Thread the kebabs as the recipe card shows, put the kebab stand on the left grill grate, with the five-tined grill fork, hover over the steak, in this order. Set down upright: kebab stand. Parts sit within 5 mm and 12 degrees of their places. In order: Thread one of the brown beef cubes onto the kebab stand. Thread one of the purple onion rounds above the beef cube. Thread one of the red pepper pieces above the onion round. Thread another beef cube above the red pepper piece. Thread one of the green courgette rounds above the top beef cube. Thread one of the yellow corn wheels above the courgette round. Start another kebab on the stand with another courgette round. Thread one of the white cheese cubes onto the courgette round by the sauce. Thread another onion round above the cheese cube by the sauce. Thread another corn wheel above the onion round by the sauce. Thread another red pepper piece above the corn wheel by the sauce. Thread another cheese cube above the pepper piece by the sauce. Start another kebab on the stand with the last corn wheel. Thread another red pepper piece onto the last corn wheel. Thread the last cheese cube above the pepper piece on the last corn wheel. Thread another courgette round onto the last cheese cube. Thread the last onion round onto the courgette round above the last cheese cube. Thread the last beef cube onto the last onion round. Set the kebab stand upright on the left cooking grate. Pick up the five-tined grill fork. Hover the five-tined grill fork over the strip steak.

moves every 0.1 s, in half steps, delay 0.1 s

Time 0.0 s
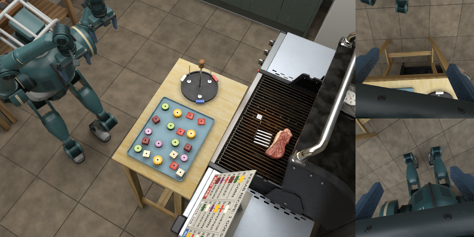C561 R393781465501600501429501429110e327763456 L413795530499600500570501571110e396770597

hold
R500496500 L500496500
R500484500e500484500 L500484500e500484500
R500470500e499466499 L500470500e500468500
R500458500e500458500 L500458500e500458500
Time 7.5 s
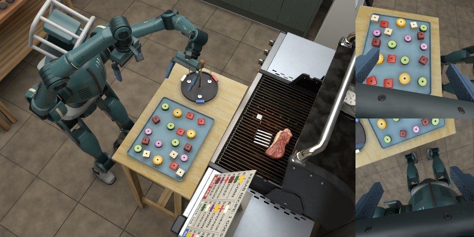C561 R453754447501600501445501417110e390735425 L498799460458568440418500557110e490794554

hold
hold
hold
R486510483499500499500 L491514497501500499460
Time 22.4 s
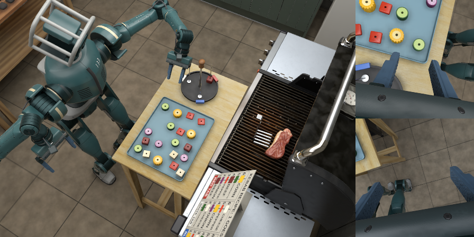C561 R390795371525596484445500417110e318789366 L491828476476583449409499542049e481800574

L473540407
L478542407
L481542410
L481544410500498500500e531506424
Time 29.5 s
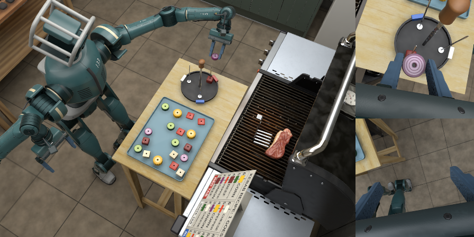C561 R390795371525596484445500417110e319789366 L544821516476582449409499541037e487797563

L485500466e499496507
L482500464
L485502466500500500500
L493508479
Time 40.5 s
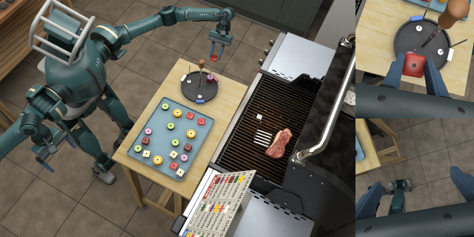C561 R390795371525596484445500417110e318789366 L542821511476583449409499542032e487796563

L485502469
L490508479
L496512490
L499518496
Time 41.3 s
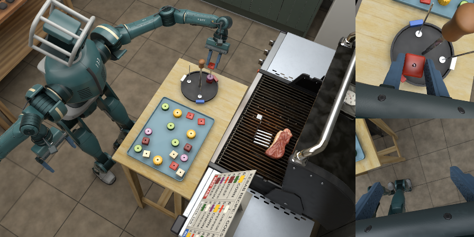C561 R390795371525596484445500417110e318789366 L540833508476582449409499542032e486800566

L500576500
L500574500
L501560501
L501540501
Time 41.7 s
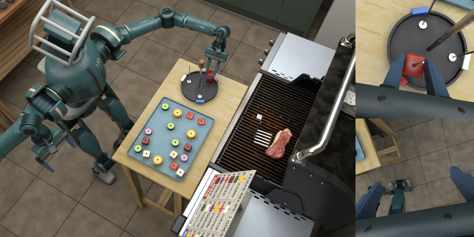C561 R390795371525596484445500417110e318789366 L540848508475582449409499542032e485805568

L500526500
hold
hold
L500500500
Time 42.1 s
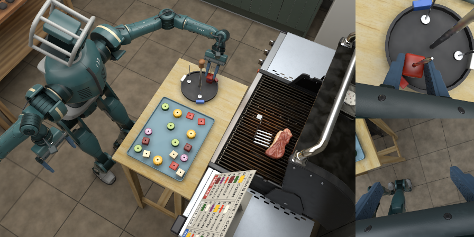C561 R390795371525596484445500417110e318789366 L540850508476582449409499542032e485806568

hold
L500500500500500500512
hold
hold
hold
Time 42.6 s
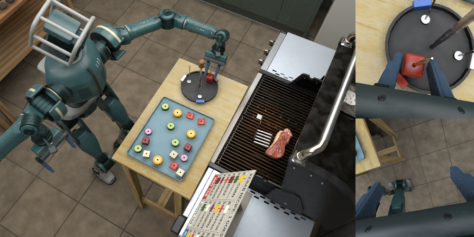C561 R390795371525596484445500417110e318789366 L540850508476582449409499542044e485806568

L500498503
L506490511
L512478522
L516464535
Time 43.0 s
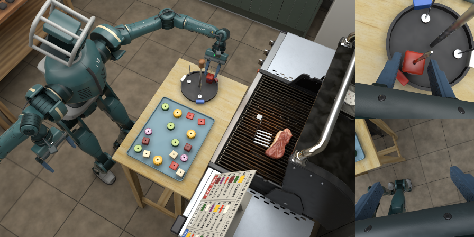C561 R390795371525596484445500417110e318789366 L542847511476582449409499542044e485805567

L519450543
L522430538500502500500
L526412522
L517412483500502500500
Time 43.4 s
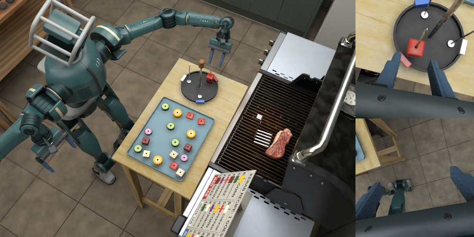C561 R390795371525595484445500417110e318789366 L547833518475582449409499542044e488800562

L507422446
L497440419501502499500e515466456
L490456404501504499500e512474459
L484472398e511486463
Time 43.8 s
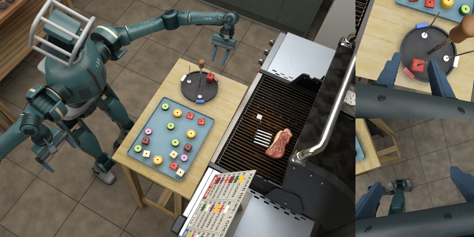C561 R390795371525595484445500417110e319789366 L546818499475583450410500544044e491793552

L481488396500502500500
L478500399499502501500
L475506396499504501500
L472514396
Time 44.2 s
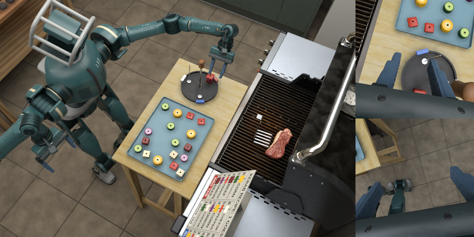C561 R390795371525596484445500417110e319789366 L540818476473583451411499546044e493793543

L471520400499502499500
L470526404499504499500
L467530404500504500500
L466536406
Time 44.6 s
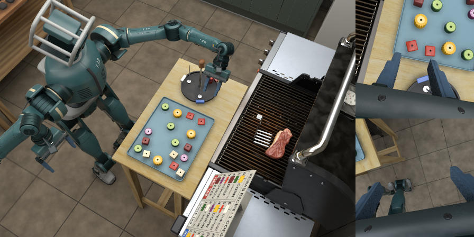C561 R390795371525596484445500417110e319789366 L532824455472583451413499548044e494795534

L466542409500502500500
L466546412500504500500
L466548414
L462552416499502499500
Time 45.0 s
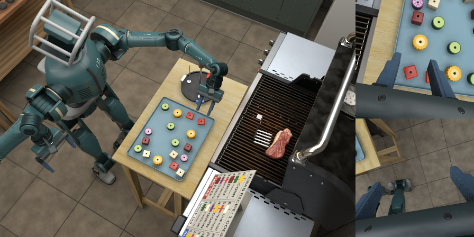C561 R390795371525596484445500417110e319789366 L524835435471583452414499550044e495799523

L460554417499504499500
L460558420e493520446
L462556424499502501500e489518448
L463550434499502501500
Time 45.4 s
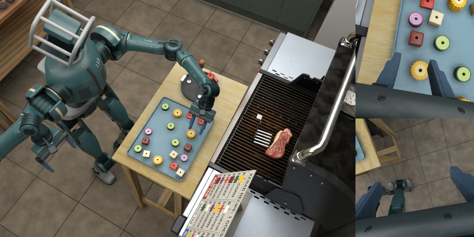C561 R390795371525596484445500417110e318789366 L515847418470583452415499553044e493804511

L468542444500502500500
L475532457
L484520471
L493510487
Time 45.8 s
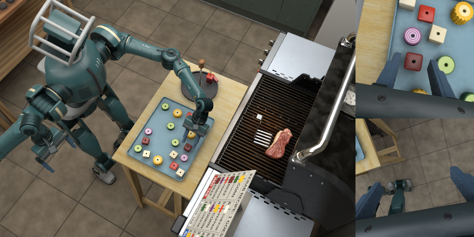C561 R390795371525596484445500417110e318789366 L510854410470583453415499553044e490807502

L497502497
hold
hold
L500508500
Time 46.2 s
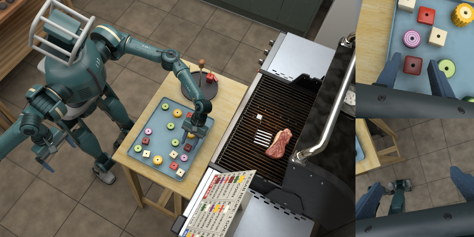C561 R390795371525596484445500417110e318789366 L510854410470583453415499553044e490808502

L500516500500498500500
L500522500
L500522500500498500500
L500518500
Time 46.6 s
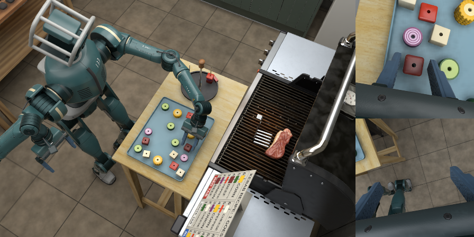C561 R390795371525596484445500417110e318789366 L509858410470583452415499552044e490810503

L500514500
hold
hold
hold
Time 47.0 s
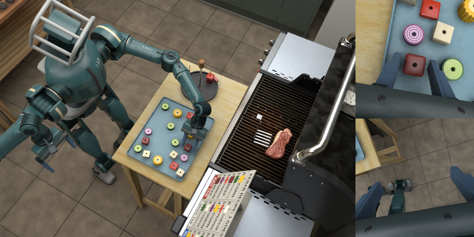C561 R390795371525596484445500417110e318789366 L509860410470583452415499552044e490811503

L500500500500500500495
hold
hold
L500500500500500500495
hold
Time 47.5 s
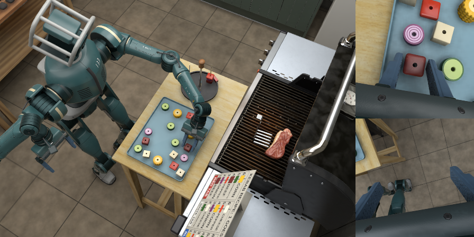C561 R390795371525596484445500417110e318789366 L509860410470583452415499552034e490811503

L500500500500500500495
hold
L500500500500500500495
hold
L500500500500500500495
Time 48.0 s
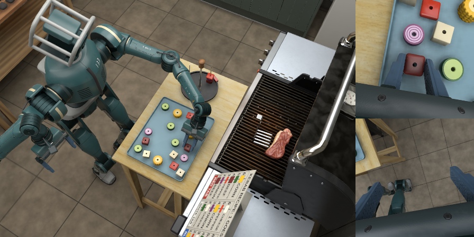C561 R390795371525596484445500417110e318789366 L509860410470583452415499552030e490811503

L500494500500500500504
L500486500
L501470504
L504454510
L512446528
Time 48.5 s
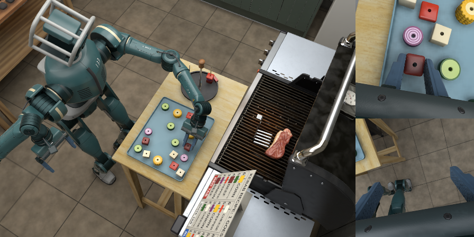C561 R390795371525596484445500417110e318789366 L510853411471583452414499552030e490808504

L522448555500498500500
L533450576
L536450584500498500500
L536452587
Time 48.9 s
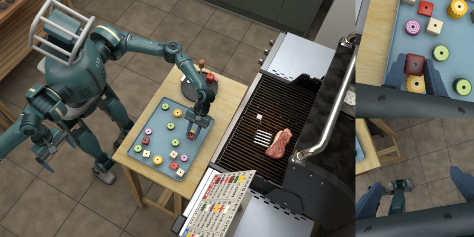C561 R390795371525596484445500417110e318789366 L517842426472583452413500550030e494803517

L536452587500498500500
L536454590
L536456590500498500500
L537458591500496500500
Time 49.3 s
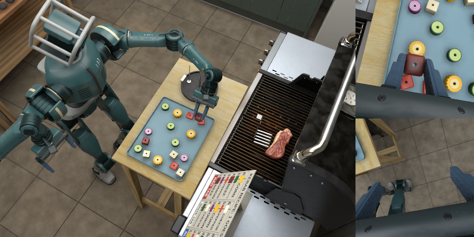C561 R390795371525596484445500417110e318789366 L525832445473583451413500549030e495799532

L536460590
L537460591501498501500
L536462593501496501500e492480540
L533466596500496500500e490480545
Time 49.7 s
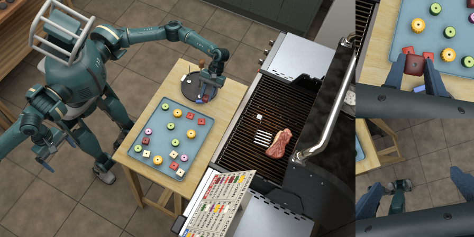C561 R390795371525596484445500417110e318789366 L534823465474583450411499546030e494796542

L533470598
L532474600500498500500
L527480598501496501500
L523486600
